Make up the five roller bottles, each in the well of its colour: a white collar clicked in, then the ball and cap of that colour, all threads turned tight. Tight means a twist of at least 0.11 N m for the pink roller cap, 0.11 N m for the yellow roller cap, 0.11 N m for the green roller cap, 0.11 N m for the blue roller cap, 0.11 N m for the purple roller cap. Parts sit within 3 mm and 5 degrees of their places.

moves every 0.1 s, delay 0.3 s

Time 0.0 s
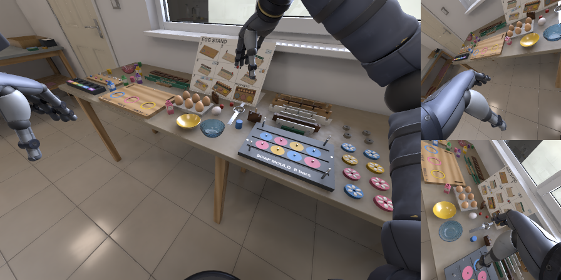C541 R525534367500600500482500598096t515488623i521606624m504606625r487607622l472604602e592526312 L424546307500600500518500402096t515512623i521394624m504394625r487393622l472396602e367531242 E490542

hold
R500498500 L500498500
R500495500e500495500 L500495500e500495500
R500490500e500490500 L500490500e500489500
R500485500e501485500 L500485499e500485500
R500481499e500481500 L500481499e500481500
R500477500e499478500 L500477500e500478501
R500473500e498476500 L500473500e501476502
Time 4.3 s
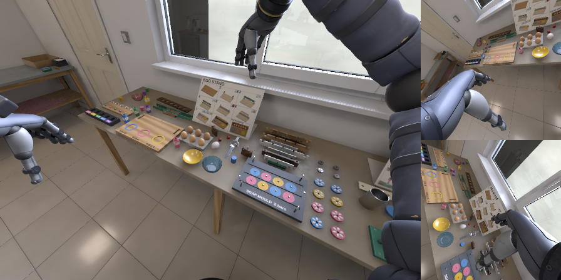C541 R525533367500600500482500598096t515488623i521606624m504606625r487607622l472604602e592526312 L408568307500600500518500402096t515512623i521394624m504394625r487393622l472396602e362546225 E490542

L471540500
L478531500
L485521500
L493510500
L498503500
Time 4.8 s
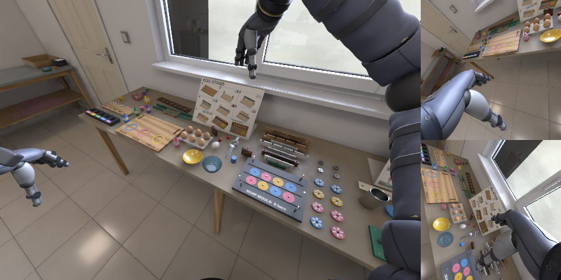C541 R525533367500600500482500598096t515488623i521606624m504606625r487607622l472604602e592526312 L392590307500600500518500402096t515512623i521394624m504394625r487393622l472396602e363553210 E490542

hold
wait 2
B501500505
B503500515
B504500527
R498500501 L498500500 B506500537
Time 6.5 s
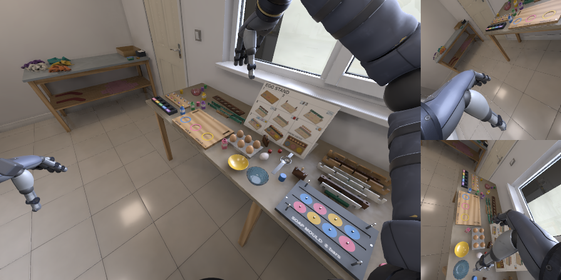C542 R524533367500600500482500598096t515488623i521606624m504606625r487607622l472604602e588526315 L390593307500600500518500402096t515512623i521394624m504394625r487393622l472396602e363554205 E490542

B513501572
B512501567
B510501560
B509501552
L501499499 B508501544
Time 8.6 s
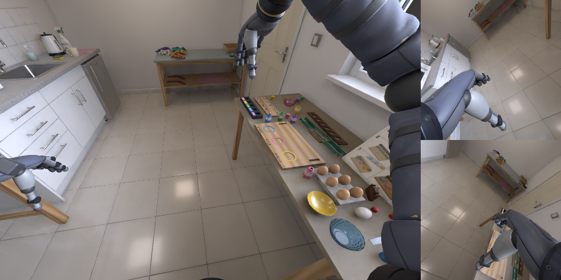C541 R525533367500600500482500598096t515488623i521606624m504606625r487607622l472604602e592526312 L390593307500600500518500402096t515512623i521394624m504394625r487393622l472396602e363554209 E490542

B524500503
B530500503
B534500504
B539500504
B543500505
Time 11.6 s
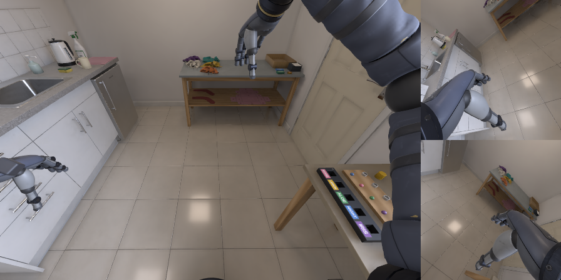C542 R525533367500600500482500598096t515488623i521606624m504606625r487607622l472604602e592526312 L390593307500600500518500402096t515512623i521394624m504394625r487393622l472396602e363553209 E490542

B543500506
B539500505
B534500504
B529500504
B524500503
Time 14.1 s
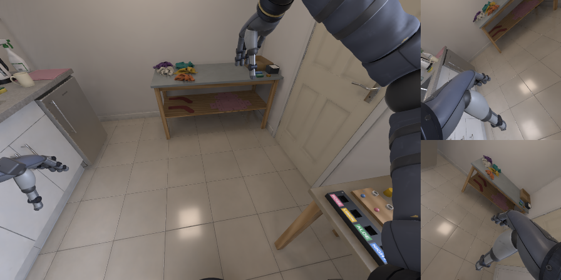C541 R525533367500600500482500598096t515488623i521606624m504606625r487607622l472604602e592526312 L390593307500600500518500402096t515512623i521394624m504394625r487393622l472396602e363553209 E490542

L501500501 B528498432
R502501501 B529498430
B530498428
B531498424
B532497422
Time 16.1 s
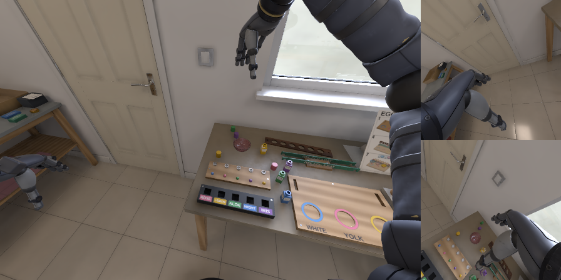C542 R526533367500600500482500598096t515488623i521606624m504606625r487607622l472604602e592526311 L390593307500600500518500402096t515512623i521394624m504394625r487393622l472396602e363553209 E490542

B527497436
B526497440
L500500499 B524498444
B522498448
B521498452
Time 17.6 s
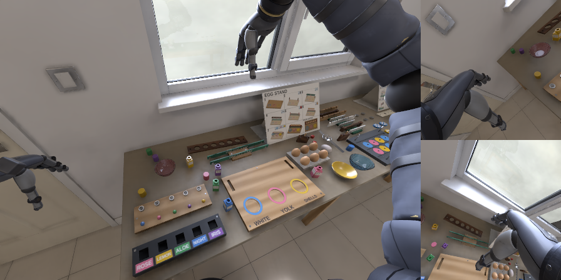C542 R525533367500600500482500598096t515488623i521606624m504606625r487607622l472604602e592526312 L390593307500600500518500402096t515512623i521394624m504394625r487393622l472396602e363553209 E490542

hold
hold
hold
R500501501
hold
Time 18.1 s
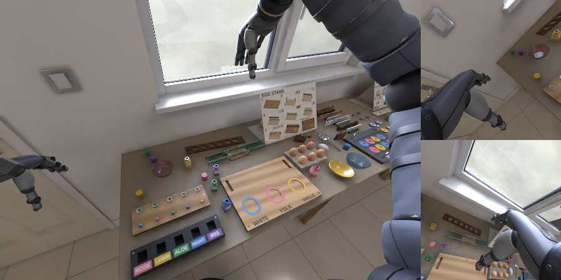C541 R525533367500600500482500598096t515488623i521606624m504606625r487607622l472604602e592526312 L390593307500600500518500402096t515512623i521394624m504394625r487393622l472396602e363554209 E490542

hold
B500500500 E501500
E514508
E539523
E563537
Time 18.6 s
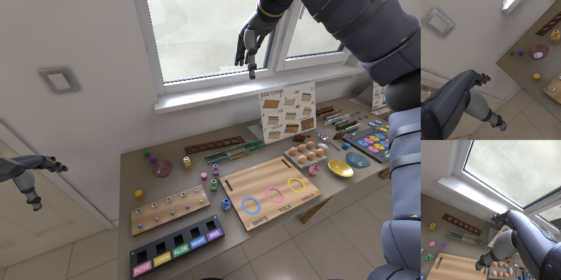C541 R525533367500600500482500598096t515488623i521606624m504606625r487607622l472604602e592526312 L390593307500600500518500402096t515512623i521394624m504394625r487393622l472396602e363553209 E490542

E572542
E557533
hold
hold
hold
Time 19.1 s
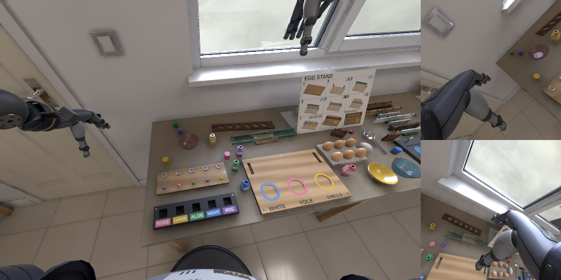C551 R563530357500600500510500599096t515488623i521606624m504606625r487607622l472604602e612523285 L416589337500600500490500401096t515512623i521394624m504394625r487393622l472396602e363550250 E506551

hold
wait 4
Ri501500500r500489501l500498501
Ri502500500m501500500r500458494l502476507
Rm502500500r502436467l506446496
Ri502500500m502500500r503448447l507438468
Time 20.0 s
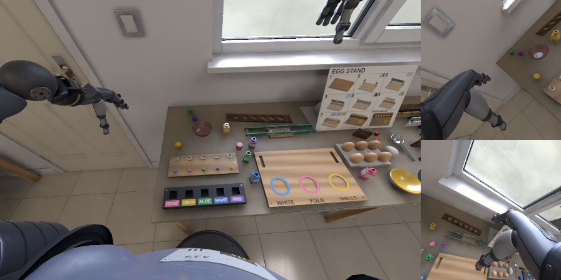C552 R569529354500600500515500599096t515488623i521606624m504606625r487605622l472604602e614522280 L422589341500600500485500401096t515512623i521394624m504394625r487393622l472396602e364550257 E509553

Rr502477454l504461454
Rr501497475l502488462
Rr500500493
Rt500501500i500499500m500499500r500499497l501500495
R497506501t500509501i500488501m500491500l500500498
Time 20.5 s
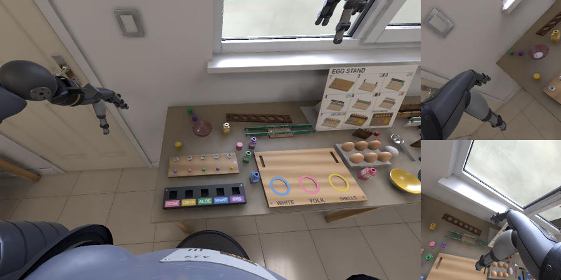C552 R569529354500600500515500599096t515488623i524605624m506606625r490541569l478539565e614522280 L422589341500600500485500401096t515512623i521394624m504394625r487393622l472396602e364550257 E509553

R493516504500499500500t500511501i500485501m500488500r500500499
R487528507500498500500t500515501i500487500m500488500l500500499
R482538510500497500500t500513500i500489500m500488500
R479544511500496500500t500513500i500488500m500488500
R478546511500496500500t500513500i500487500m500488500
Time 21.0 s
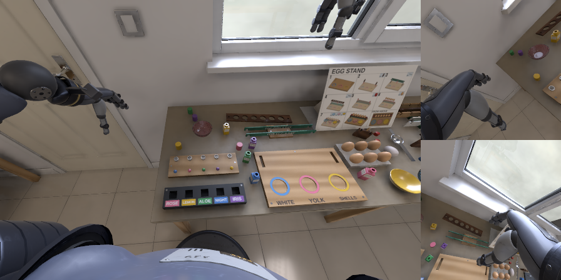C552 R566536356500600500514500599079t515499624i524591625m506595625r490540566l478539560e614525282 L422589341500600500485500401096t515512623i521394624m504394625r487393622l472396602e364550257 E509553

R478547511500495500500t500512500i500490500m500488500e496517509
R478547512500495500500t500504500i500495500m500495500
R478546512500495501500t500502500i500498500m500495500
R478547511500495501500t500498500m500499500
R478547511501495500500t500505499i500497499m500497499r500500499
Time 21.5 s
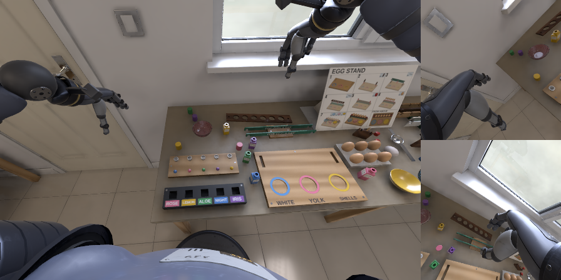C552 R554561362500600500506500600045t515517624i524575625m506578625r490540566l478539560e612536287 L422589341500600500485500401096t515512623i521394624m504394625r487393622l472396602e364550257 E509553

R478546511501494500500t500503500i500499500m500498500r500501500
R478546511500494500500t500507499i500497499m500496499r500500499l500500499e486520512
R478546512500495500500t501513498i499494499m500493498r500500497l501500497e485520511
R478546512501495500500t500499500i500501500m501500500r500500501l501500500e485520510
R479547511501495500500i500503501m500502501r500500501
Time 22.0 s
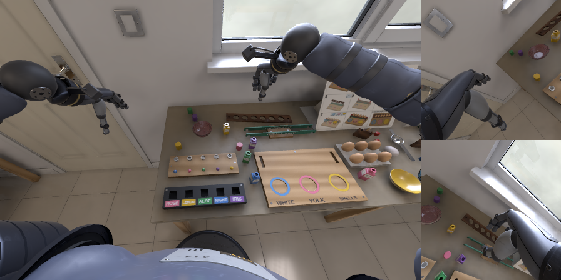C552 R541587368500600499495501600039t515520624i524573625m506575625r490540566l478539560e606548294 L422589341500600500485500401096t515512623i521394624m504394625r487393622l472396602e364549257 E509553

R479546511500495500500
R478546511500495500500
R478545511501496500500
R479544511501497501500
R483537509500497501500e480517505
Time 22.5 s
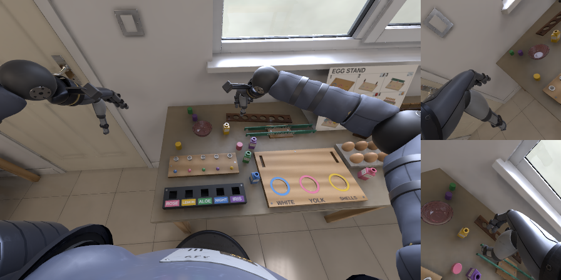C552 R529613375501600499485501599040t515520624i524574625m506574625r490540566l479539559e596561299 L422589341500600500485500401096t515512623i521394624m504394625r487393622l472396602e364550257 E509553

R488526506
R493514504501499500500
hold
hold
hold
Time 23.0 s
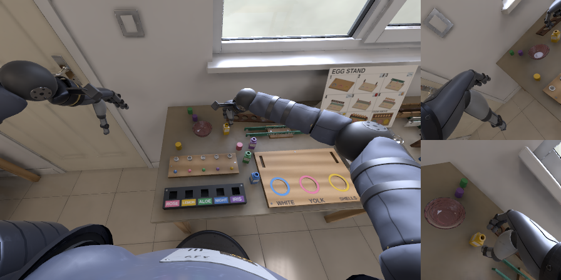C552 R521630379500600500481500598040t515519624i524574625m506574625r490540566l479539559e586570302 L422589341500600500485500401096t515512623i521394624m504394625r487393622l472396602e364550257 E509553

hold
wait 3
R499507500500501500500
R498514500
R498517500500501500500
R499516500
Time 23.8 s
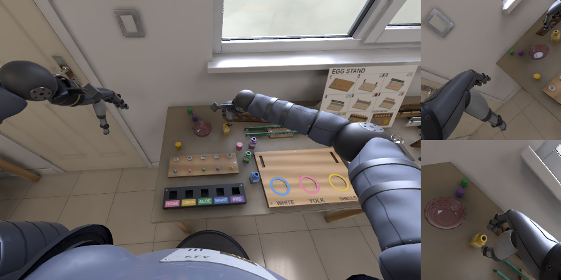C552 R521631379500600500481500598040t515519624i524574625m506574625r490540566l479539559e585571302 L422589341500600500485500401096t515512623i521394624m504394625r487393622l472396602e364550257 E509553

R499515500
R500512500
R500508499
hold
hold
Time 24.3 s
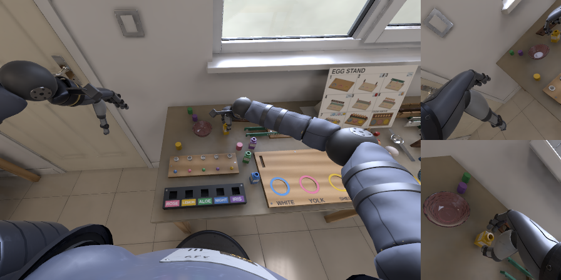C552 R520639379500600500482500598040t515519624i524574625m506574625r490540566l479539559e583575301 L422589341500600500485500401096t515512623i521394624m504394625r487393622l472396602e364550257 E509553

hold
Rt500505500i500495500m500495500
hold
Ri500495500m500495500
Rt500504500i500495500m500495500
Ri500495500m500495500
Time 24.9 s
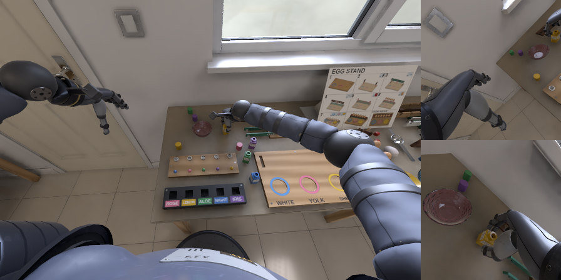C552 R520641379500600500482500598033t515522624i524571625m506571625r490540566l479539559e583576301 L422589341500600500485500401096t515512623i521394624m504394625r487393622l472396602e364550257 E509553

Rt500503500i500495500m500495500
Rt500499500i500499500m501500500
Rt500507499i500497499m500497499r500500499l500500499
Rt501516496i499493498m500494497r500500497l500500498
Rt502522494i499490497m499491496l501500497
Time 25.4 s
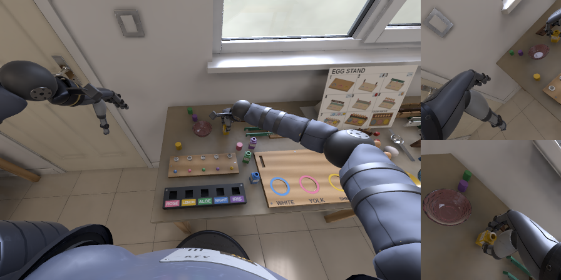C552 R520641379500600500482500598026t515525624i524565626m506566626r490540566l479539559e583576301 L422589341500600500485500401096t515512623i521394624m504394625r487393622l472396602e364550257 E509553

R500494500t502520494m500491496r500500497
R500484500500498500500t502520494i498489497m500489496r500500497l501501497
R497477494500494500500r500500497e510485501
R491477481500488500500r500500497l500500498
R484482468500483500500r500500497l500500498
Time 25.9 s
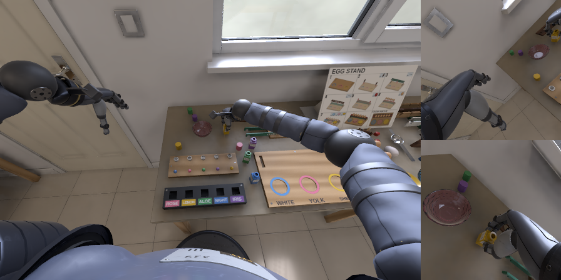C553 R520638379500600500481500598023t515527624i524565625m507565625r490540562l479539556e584574301 L422589341500600500485500401096t515512623i521394624m504394625r487393622l472396602e364549257 E509553

R480491459500480500500
R478497455500478500500t502521494r500501498l500501498
R477499453499476500500e510497496
R476499453499475500500e509494497
R477499454500474500500r499501499l500501499e505494499
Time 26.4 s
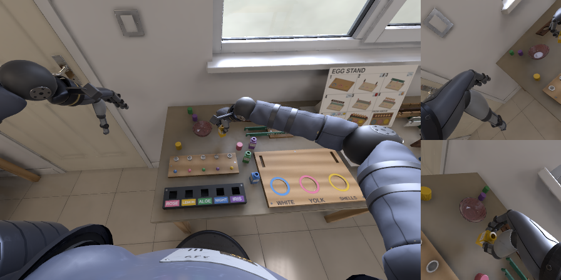C552 R512630362500600501451499587023t515527624i523565625m507565625r490540558l479540553e592570299 L422589341500600500485500401096t515512623i521394624m504394625r487393622l472396602e364550257 E509553

R477500453499473500500
R477499454499473500500
R477498454500474500500r500501499l500501499
R477498454500474500500
R477499453499475500500
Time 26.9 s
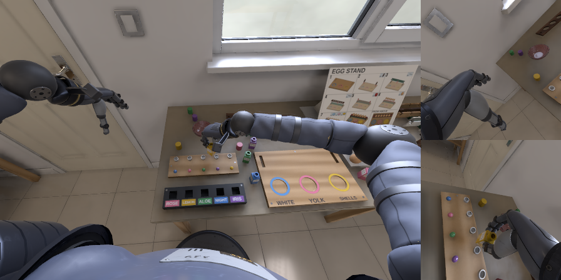C552 R499630336500600500415500553023t515527624i523565625m507565625r490541557l478541552e595568298 L422589341500600500485500401096t515512623i521394624m504394625r487393622l472396602e364550257 E509553

R477499454499477500500e487498507
R477499455499479500500e484498508
R478499456499481500500e483501507
R482499462500485500500e484501506
R487499473500490500500
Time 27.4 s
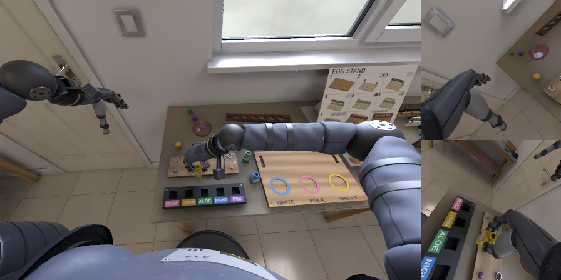C552 R486629310501600501401501510023t515527624i523565625m507565625r490542556l478542551e588567301 L422589341500600500485500401096t515512623i521394624m504394625r487393622l472396602e364549257 E509553

R492499484499495501500
hold
R500500499500500500500
hold
hold
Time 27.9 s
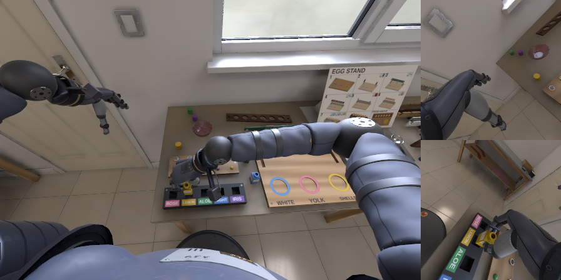C552 R480629297500600500400500493023t515527624i523565625m507565625r490542556l478542551e583568303 L422589341500600500485500401096t515512623i521394624m504394625r487393622l472396602e364550257 E509553

hold
R499508499499500500500
R498516499
R499517499499500500500
R500515500
R500515500
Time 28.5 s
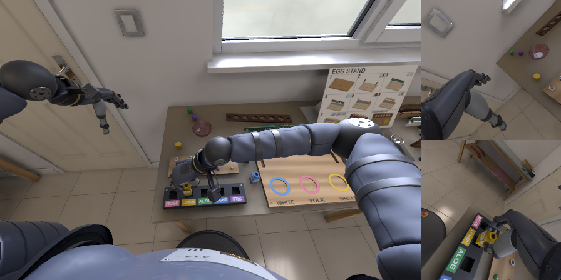C552 R480631297500600499400500493023t515527624i523565625m507565625r490542556l478542551e582570303 L422589341500600500485500401096t515512623i521394624m504394625r487393622l472396602e364550257 E509553

R500513500
R500507500
Rt503521494i499490497m499491497r500501499
hold
hold
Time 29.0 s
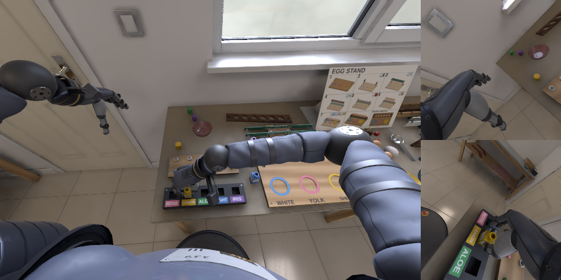C552 R479639297500600499400500493023t515527624i523564625m507565625r490542556l478542551e581575302 L422589341500600500485500401096t515512623i521394624m504394625r487393622l472396602e364549257 E509553

R500500500t501511497i499495498m500495498
R500498500t499500500i499500500m501500500r500499500
R500490500t500498500i500501500m500501500
R500482500t500497500i500503500m500503500
R501477500t500497500i500504500m500504500
R504477502t500494500i500508500m500508500r500499502l500499501
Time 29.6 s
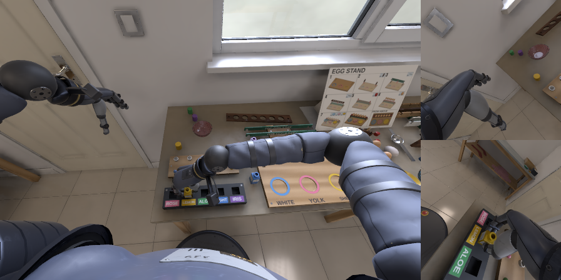C552 R480638297500600499400500493026t515525624i523566625m507566625r490542556l478542551e581574302 L422589341500600500485500401096t515512623i521394624m504394625r487393622l472396602e364549257 E509553

R515483513500501500500t500496500r500499506l501497503
R527491523500502500500t500497500r500499505l500499504e525486494
R536497530500503500500l500499503
R539501532500504500500r500501504l500499506
R539502532500504500500
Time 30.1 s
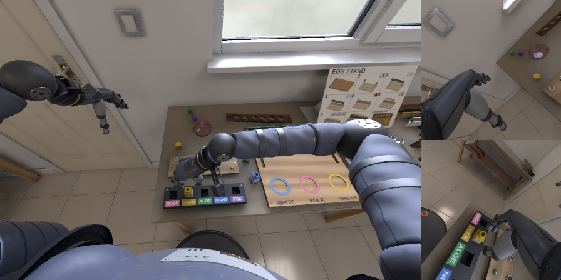C552 R486628303500600499400500495040t515520624i523574625m507574625r490541560l478540553e588566302 L422589341500600500485500401096t515512623i521394624m504394625r487393622l472396602e365550257 E509553

R539502533500504500500
R539503533500504500500r500500502
R539503533500504500500
R539502532500504500500r500499501e516498488
R538502532500504499500r500499501l501500500
